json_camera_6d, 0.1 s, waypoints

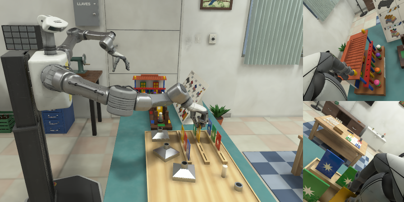R 253 130 1158, 9 93 37, 99 -10 2, 0, tips 17 42 134, 25 56 136, 6 57 135, -11 44 66. L -235 -244 1690, -2 93 36, -82 19 -54, 104, tips 9 10 133, 25 -112 135, 6 -113 135, -11 -113 131. Base. Camera 649, 1 -93 -36
{"right": {"position": [0.253, 0.130, 1.158], "rotation": [-0.053, -0.362, 0.931, 0.994, -0.104, 0.016], "gripper": 0.000, "thumb": [0.017, 0.042, 0.134], "index": [0.025, 0.056, 0.136], "middle": [0.006, 0.057, 0.135], "ring": [-0.011, 0.044, 0.066]}, "left": {"position": [-0.235, -0.244, 1.690], "rotation": [0.573, 0.305, -0.761, -0.819, 0.193, -0.540], "gripper": 0.104, "thumb": [0.009, 0.010, 0.133], "index": [0.025, -0.112, 0.135], "middle": [0.006, -0.113, 0.135], "ring": [-0.011, -0.113, 0.131]}, "base": [0.000, 0.000, 0.000]}

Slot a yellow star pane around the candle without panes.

{"right": {"position": [0.253, 0.083, 1.141], "rotation": [-0.058, -0.361, 0.931, 0.995, -0.101, 0.023], "gripper": 0.000, "thumb": [0.019, 0.057, 0.129], "index": [0.023, 0.046, 0.132], "middle": [0.006, 0.050, 0.132], "ring": [-0.011, 0.045, 0.063]}, "left": {"position": [-0.236, -0.244, 1.691], "rotation": [0.565, 0.302, -0.768, -0.825, 0.193, -0.531], "gripper": 0.104, "thumb": [0.009, 0.010, 0.133], "index": [0.025, -0.112, 0.135], "middle": [0.006, -0.113, 0.135], "ring": [-0.011, -0.113, 0.131]}, "base": [0.000, 0.000, 0.000]}
